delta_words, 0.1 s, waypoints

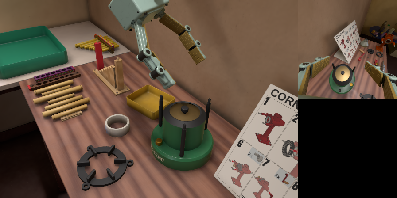R 91 324 586, 57 70 -42, -59 0 -81, 146. Camera 1397, 0 58 82, 100 0 0

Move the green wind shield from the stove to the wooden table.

R right 3 down 38 away 4 tipaway 0
